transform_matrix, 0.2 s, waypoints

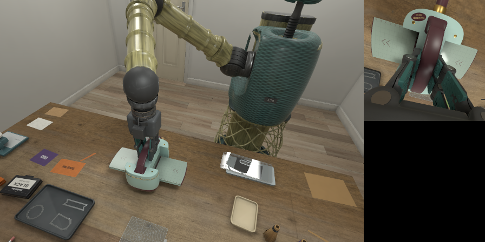R 749 -421 921, 0 0 -100, -5 100 0, 22. Camera 1115 -222 1370, -76 -19 -62, -29 96 5
matrix: -0.999 -0.051 -0.004 0.749 -0.051 0.999 0.001 -0.421 0.004 0.001 -1.000 0.921; gripper: 0.022

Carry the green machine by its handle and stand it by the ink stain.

matrix: -0.998 -0.065 -0.001 0.747 -0.065 0.998 -0.005 -0.421 0.001 -0.005 -1.000 0.930; gripper: 0.000
